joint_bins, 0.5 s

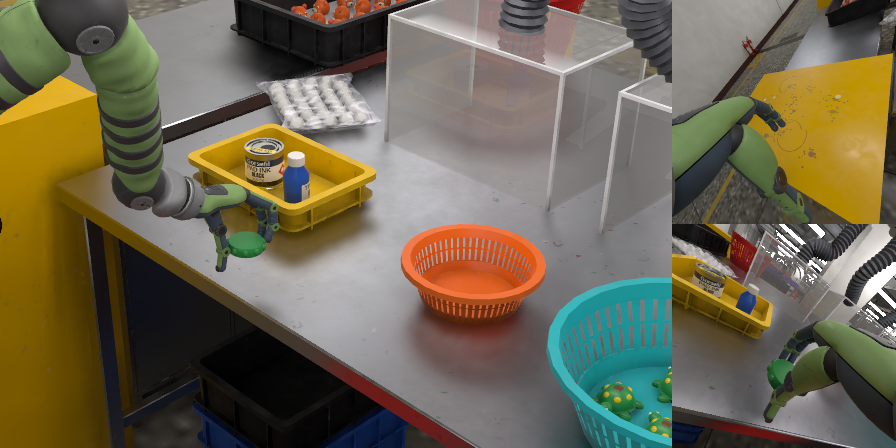R joints 85 32 33 125 10 -48 -35, 409 -709 809, 19 -26 -95, 56 -76 32, 72, tips 15 -2 145, 23 85 144, 6 86 144. L joints -40 34 -11 102 -56 33 70, 632 -21 1037, 0 0 -100, -100 0 0, 118, tips 15 27 141, 23 -110 144, 6 -110 144. Torso joints 462. Camera -1136 -873 1738, 87 1 -50, 1 -100 1

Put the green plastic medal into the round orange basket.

129 121 131 128 133 134 121 123 128 128 128 128 128 128 128 128 128 128 128 128 128 128 128 128 255 128 128 128 128 128 128 128 128 128 128
